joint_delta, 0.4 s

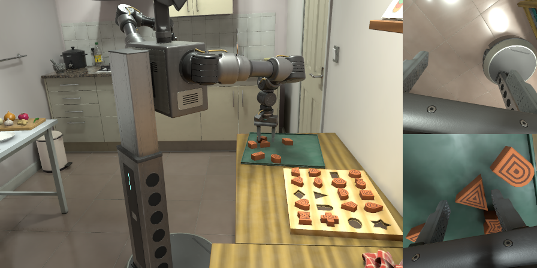R joints 85 17 -110 92 -68 -6 133, 507 -136 828, 0 0 -100, -53 85 0, 59. L joints -12 123 7 118 -68 25 129, 371 517 1097, 0 0 -100, 0 -100 0, 110. Torso joints 759. Base. Camera -653 -1256 1433, 53 78 -34, 81 -58 -5

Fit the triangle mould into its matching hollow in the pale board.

R483496494482512489487500 B500500500
